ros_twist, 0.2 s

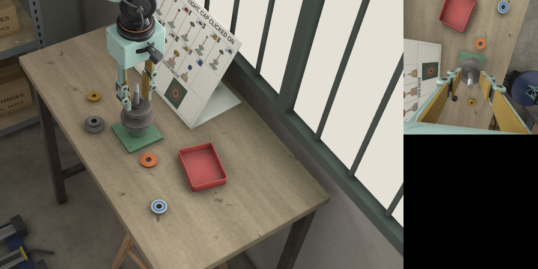R 833 -260 162, 0 1 -100, -100 -7 0, 51. Camera 309 -1226 1379, 39 49 -78, 84 -54 7

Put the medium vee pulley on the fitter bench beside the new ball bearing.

twist: {linear: {x: 0.001, y: -0.006, z: -0.033}, angular: {x: 0.00, y: 0.00, z: 0.00}}
gripper: {position: 0.051}
